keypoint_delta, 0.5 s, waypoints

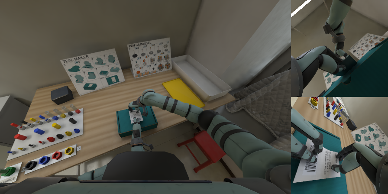R -75 575 334, -1 100 0, -95 -1 32, 24, tips 13 21 104, 18 57 105, 3 58 105. L -52 559 261, -12 50 86, 7 87 -49, 0, tips 12 -30 104, 18 -42 105, 2 -44 103. Base. Head 0 49. Camera 665, 0 78 62, 100 0 0

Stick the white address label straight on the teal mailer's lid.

R500501501504499498496499501t499498500i500501500m500503501 L500500501501522488498480512t500512499i500486500m501490501 B500500500
